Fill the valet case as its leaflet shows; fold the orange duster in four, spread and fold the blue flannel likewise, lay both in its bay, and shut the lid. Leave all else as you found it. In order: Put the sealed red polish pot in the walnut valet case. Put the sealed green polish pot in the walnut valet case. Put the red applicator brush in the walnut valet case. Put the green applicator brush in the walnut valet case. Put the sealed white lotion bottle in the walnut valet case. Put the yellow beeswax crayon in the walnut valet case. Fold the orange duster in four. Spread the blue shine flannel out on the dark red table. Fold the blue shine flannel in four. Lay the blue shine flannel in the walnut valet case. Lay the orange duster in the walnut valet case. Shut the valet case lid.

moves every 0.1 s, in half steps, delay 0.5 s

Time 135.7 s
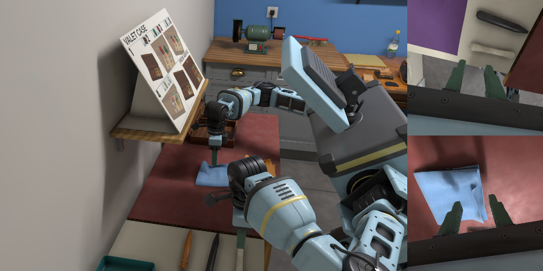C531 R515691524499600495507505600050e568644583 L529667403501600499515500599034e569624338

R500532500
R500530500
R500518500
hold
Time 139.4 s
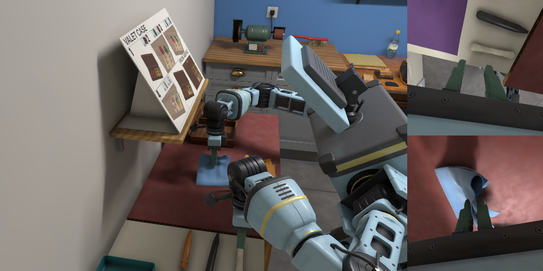C531 R514689516500599488507512599009e566644580 L529667403501600499515500599034e569624338

R521456512503504516500
R529434522501506516500
R535426531498506509500
R534422542496508501500
R531426551495508495500
R526440564492504493500e543478538
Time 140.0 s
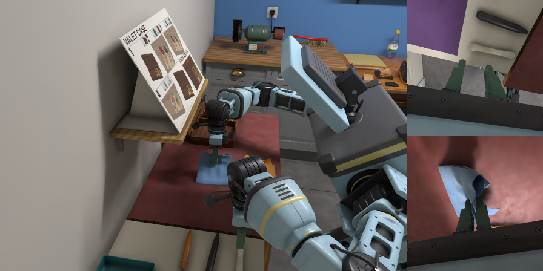C531 R516684517493599489508512599006e568641583 L529667403501600500515500599034e569624338

R519456578491502496500e555486545
R509472588490502502500
R497484593490500510500
R490494594491498516500
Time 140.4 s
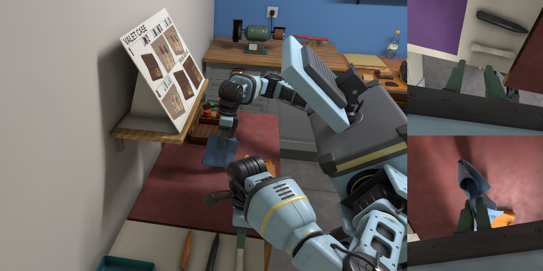C531 R524668526490599487513514598006e576635591 L529667403501600500515500599034e569624338

R481498594492498522500
R474504589496498529500
R468514580500498531500
R465534565500500520500
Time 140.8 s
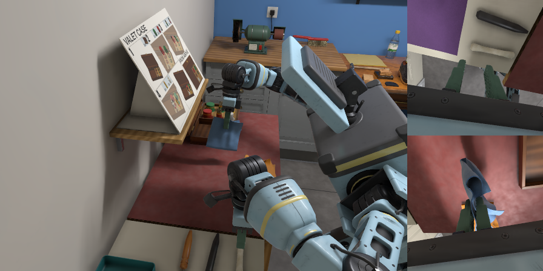C531 R526661544488597480513522597006e589635601 L529667403500600500515500599034e569624338

R464552551
R477560544500500490500e493510497
R490560541501500477500
R499554541502502471500
